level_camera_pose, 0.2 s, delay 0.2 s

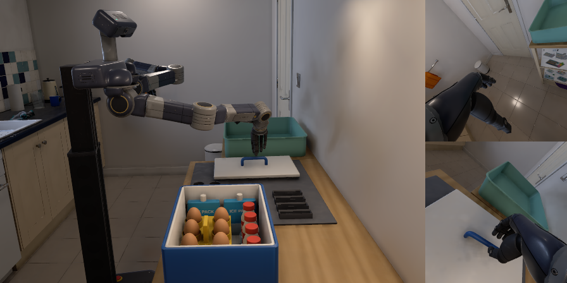R 175 511 1649, 0 100 0, 2 0 100, 27, tips 15 26 124, 21 68 126, 4 68 126, -12 68 122, -28 71 109. L -396 340 2220, 0 100 0, -59 0 -81, 96, tips 15 12 123, 21 -106 124, 4 -106 125, -13 -107 122, -28 -104 102. Base. Camera 612, -1 27 96, 100 4 0
R544628662500600500502500600027t500500500i500500500m500500500r500500500l500500500 L401585805500600500441500419096t500500500i500500500m500500500r500500500l500500500 B500500500

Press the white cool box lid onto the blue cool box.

R542631661500600500503500600027i500499500r500501500
